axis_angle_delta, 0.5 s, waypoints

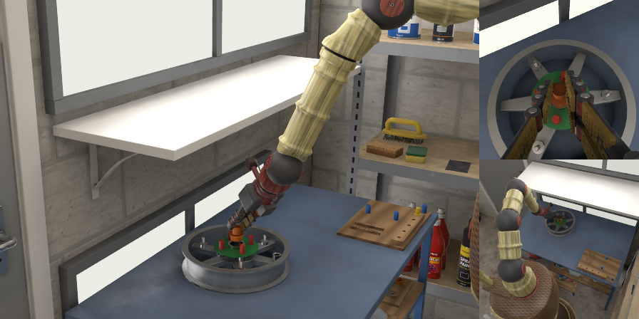R 760 87 130, 56 -37 -74, -55 -84 0, 18. Base. Camera 172 1495 819, 36 -87 -32, -92 -39 2

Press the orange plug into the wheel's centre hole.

position: 0.0 -0.1 -0.5; rotation: 0.72 -0.24 0.65 0.6; gripper: 1.0
base: 0.0 0.0 0.0
